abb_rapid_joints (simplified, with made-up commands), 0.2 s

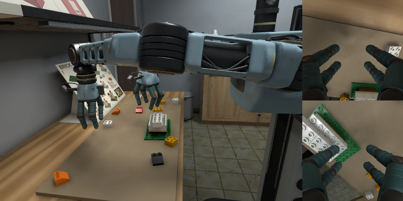R joints 104 13 -97 92 -79 88 -69, 438 9 910, 3 -4 -100, 83 -55 5, 47, tips 18 -31 131, 19 32 131, -19 29 131, -19 -29 131. L joints 102 21 -106 58 -75 86 -44, 601 159 896, 0 0 -100, 19 -98 0, 46, tips 18 31 131, 19 -31 131, -19 -31 131, -19 31 131. Torso joints 598. Base. Camera 285 691 1157, 19 -93 -32, -98 -19 -4
T_ROB_R: MoveAbsJ [104.1,13.3,-97.4,92.2,-78.7,87.6,-69.0], v10, fine, tool0;
T_ROB_R: g_MoveTo 46.8;
T_ROB_R: Set_thumb [18.3,-31.0,131.2];
T_ROB_R: Set_index [18.6,32.0,131.1];
T_ROB_R: Set_middle [-18.6,29.4,130.8];
T_ROB_R: Set_ring [-18.6,-29.5,130.9];
T_ROB_L: MoveAbsJ [101.7,21.1,-106.1,57.9,-74.8,85.6,-44.1], v10, fine, tool0;
T_ROB_L: g_MoveTo 45.8;
T_ROB_L: Set_thumb [18.3,31.0,130.7];
T_ROB_L: Set_index [18.6,-31.1,130.9];
T_ROB_L: Set_middle [-18.6,-30.9,130.8];
T_ROB_L: Set_ring [-18.6,31.2,131.3];
Set_torso [597.8];
Set_base [0.0,0.0,0.0];

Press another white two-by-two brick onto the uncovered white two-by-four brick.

T_ROB_R: MoveAbsJ [105.0,13.6,-100.2,85.8,-75.3,88.2,-44.8], v150, fine, tool0;
T_ROB_R: g_MoveTo 45.7;
T_ROB_R: Set_thumb [18.3,-31.2,131.3];
T_ROB_R: Set_index [18.6,31.9,131.0];
T_ROB_R: Set_middle [-18.6,31.3,130.8];
T_ROB_R: Set_ring [-18.6,-31.1,130.7];
T_ROB_L: MoveAbsJ [101.6,21.1,-106.1,57.9,-74.8,85.6,-44.0], v10, fine, tool0;
T_ROB_L: g_MoveTo 46.3;
T_ROB_L: Set_thumb [18.3,31.0,130.6];
T_ROB_L: Set_index [18.6,-31.3,131.0];
T_ROB_L: Set_middle [-18.6,-31.8,130.8];
T_ROB_L: Set_ring [-18.6,31.1,131.3];
